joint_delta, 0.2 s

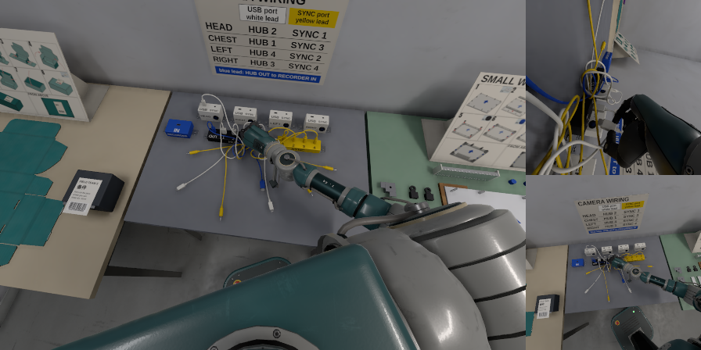R joints 5 32 -37 90 -63 -15 30, 572 -147 78, 85 -31 -42, 42 89 18, 5, tips 19 32 107, 18 60 109, 7 45 62, -11 43 56, -22 42 51. Torso joints 843. Base. Head -18 65. Camera 110 -22 741, 39 -13 -91, -31 -95 0

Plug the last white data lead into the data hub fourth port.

R508481518469475527515495t500508496i502491495m500500501r500500500l500500500 B500500500
